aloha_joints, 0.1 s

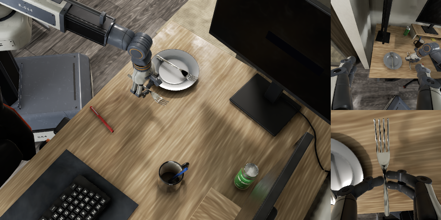R joints 29 80 113 0 -74 111, 534 -436 49, 9 -6 -99, -77 -64 -3, 3, tips 0 -12 129, 12 8 130, -12 8 130. L joints -13 112 62 32 -72 59, 600 -80 403, 46 -62 -64, -73 -67 12, 126, tips 0 75 145, 12 -74 147, -12 -74 147. Torso joints 621. Camera 430 -1138 1182, 12 47 -87, 99 -15 6
[-0.222, 1.951, 0.062, 0.556, -1.255, 1.035, 1.00, 0.000, 0.075, 0.145, 0.012, -0.074, 0.147, -0.012, -0.074, 0.147, 0.500, 1.405, 0.113, -0.006, -1.298, 1.946, 0.02, 0.000, -0.012, 0.129, 0.012, 0.008, 0.130, -0.012, 0.008, 0.130, 0.621]

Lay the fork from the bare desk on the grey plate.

[-0.221, 1.951, 0.062, 0.557, -1.256, 1.034, 1.00, 0.000, 0.075, 0.145, 0.012, -0.074, 0.147, -0.012, -0.074, 0.147, 0.422, 1.412, 0.135, 0.015, -1.296, 1.991, 0.00, 0.000, -0.008, 0.127, 0.012, 0.005, 0.128, -0.012, 0.006, 0.128, 0.621]
